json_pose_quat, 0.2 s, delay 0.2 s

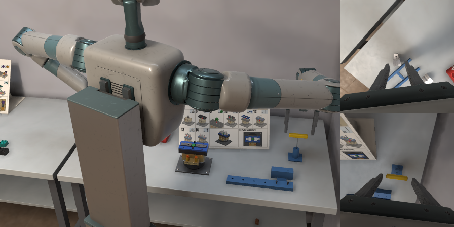R 675 -342 998, 0 0 -100, 39 -92 0, 100. L 229 436 914, 0 0 -100, 98 -21 0, 52. Base. Camera -837 -801 2019, 68 52 -52, 59 -81 -4
{"right": {"position": [0.675, -0.342, 0.998], "rotation": [0.000, -0.980, -0.197, -0.001], "gripper": 0.100}, "left": {"position": [0.229, 0.436, 0.914], "rotation": [0.001, 0.777, 0.629, -0.002], "gripper": 0.052}, "base": [0.000, 0.000, 0.000]}

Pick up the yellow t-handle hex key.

{"right": {"position": [0.676, -0.339, 0.932], "rotation": [0.001, -0.980, -0.197, 0.001]}, "left": {"position": [0.230, 0.436, 0.914], "rotation": [0.002, 0.777, 0.629, -0.002]}}
